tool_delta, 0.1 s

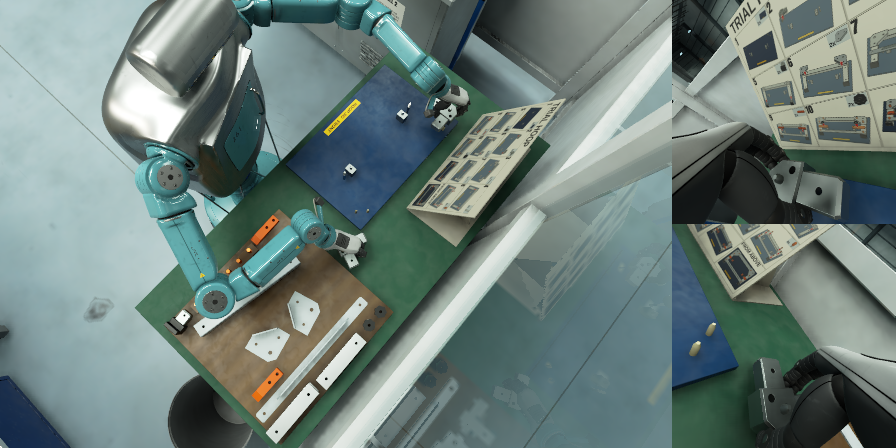R 35 1160 201, 0 100 -1, 95 0 -31, 50, tips 15 14 124, 21 78 125, 5 80 126. L 346 1106 610, 0 100 0, -99 0 -13, 49, tips 16 -15 124, 21 -78 126, 3 -79 125. Base. Camera 1201, 0 97 23, 100 0 0

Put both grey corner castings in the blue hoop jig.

R507501474500500487485t502529494i500483497m500488498 L500501523500500500485t501471493i499518496m501512497 B500500500
